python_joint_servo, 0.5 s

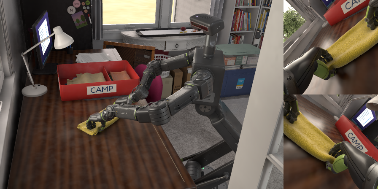R joints 71 -3 -96 83 26 -95 104, 503 85 17, 17 -4 -99, 95 -26 17, 28, tips 16 31 122, 21 73 125, 4 75 124, -13 73 122, -28 76 110. L joints 76 58 -97 88 72 -24 14, 581 277 18, 16 -8 -98, -89 43 -18, 33, tips 16 -26 123, 21 -72 125, 4 -75 124, -13 -73 122, -28 -75 110. Torso joints 351. Base. Camera 113 1609 956, 15 -88 -45, -98 -19 5
right.servo_j([1.234, -0.047, -1.671, 1.451, 0.450, -1.654, 1.818])
right.gripper.move(0.028)
right.move_thumb(0.016, 0.031, 0.122)
right.move_index(0.021, 0.073, 0.125)
right.move_middle(0.004, 0.075, 0.124)
right.move_ring(-0.013, 0.073, 0.122)
right.move_little(-0.028, 0.076, 0.110)
left.servo_j([1.323, 1.011, -1.693, 1.538, 1.250, -0.423, 0.249])
left.gripper.move(0.033)
left.move_thumb(0.016, -0.026, 0.123)
left.move_index(0.021, -0.072, 0.125)
left.move_middle(0.004, -0.075, 0.124)
left.move_ring(-0.013, -0.073, 0.122)
left.move_little(-0.028, -0.075, 0.110)
torso.move(0.351)
base.move(0.000, 0.000, 0.000)

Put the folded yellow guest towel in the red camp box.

right.servo_j([1.231, -0.048, -1.675, 1.452, 0.448, -1.655, 1.821])
right.gripper.move(0.052)
right.move_thumb(0.015, 0.011, 0.125)
right.move_index(0.021, 0.078, 0.125)
right.move_middle(0.004, 0.076, 0.125)
right.move_ring(-0.013, 0.077, 0.122)
right.move_little(-0.028, 0.078, 0.110)
left.servo_j([1.314, 1.011, -1.693, 1.537, 1.239, -0.414, 0.256])
left.gripper.move(0.026)
left.move_thumb(0.015, -0.026, 0.124)
left.move_index(0.021, -0.066, 0.124)
left.move_middle(0.004, -0.069, 0.125)
left.move_ring(-0.013, -0.065, 0.122)
left.move_little(-0.028, -0.067, 0.110)
